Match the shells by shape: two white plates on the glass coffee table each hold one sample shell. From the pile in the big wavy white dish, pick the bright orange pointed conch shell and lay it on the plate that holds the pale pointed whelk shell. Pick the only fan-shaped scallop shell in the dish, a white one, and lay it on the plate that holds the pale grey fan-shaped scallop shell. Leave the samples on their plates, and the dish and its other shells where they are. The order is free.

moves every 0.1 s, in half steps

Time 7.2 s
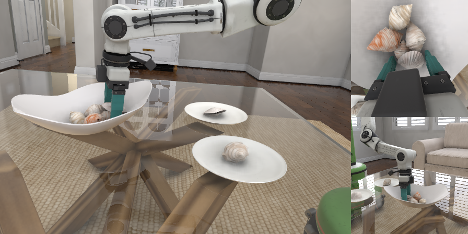C521 R464563414491599507459489591075e552487397

R497502500
R498502501500500500494
hold
R500504500500500500494
hold
hold
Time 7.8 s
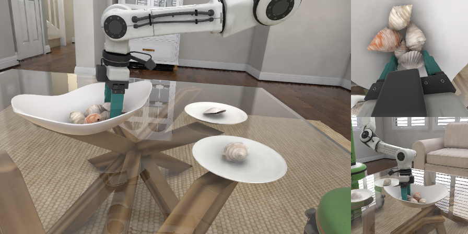C521 R464562414491599508460489591070e552487397

hold
hold
R498490501
R498474501
R501456502
R507444502e518500521
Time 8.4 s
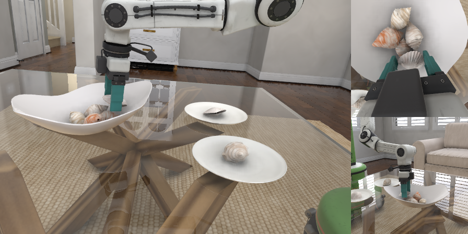C521 R465555414490599507460489591070e553487397

R515442508
R521450511
R522464510
R519474510
R512488505
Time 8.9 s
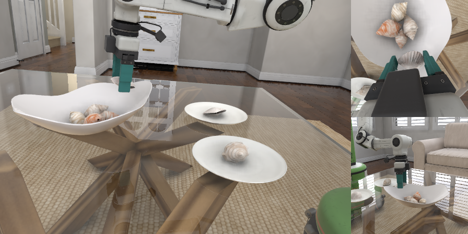C521 R470544416490599508460489591070e559489400

hold
R499502498
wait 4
R498502501
hold
hold
hold
R518494503499496498500
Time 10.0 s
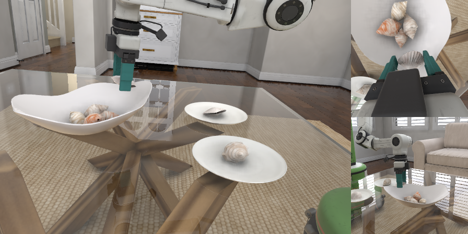C521 R470544416491599507460489591070e560489400

R541488504497490500500
R563482508496482498500
R579480511495476497500
R590482511493470495500e567524489
R594488510492468497500e568522483
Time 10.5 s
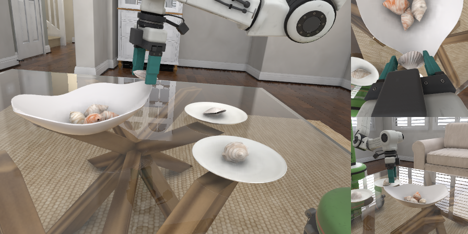C521 R487539418491600502444493582070e574495397

R594496510492466497500e564522476
R591504510492464497500
R587516511492464497500
R584526511492466499500
R580540509492466499500
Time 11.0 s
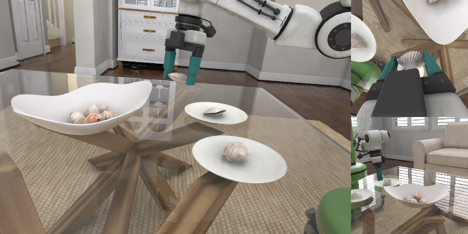C521 R510540420492599492421499561070e588501386

R577550509492464499500e527514452
R575560509491464502500e519510452
R573566510491468502500e506510447
R569566509493472501500e489510445
R560560508496476501500e464508438
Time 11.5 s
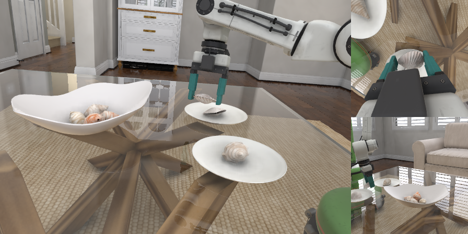C521 R529555422493598482406500535070e591505371

R542554506496484501500e452502446
R524550503497490500500e465500469
R514544501e488500489
R506532500e500500497
R501518502
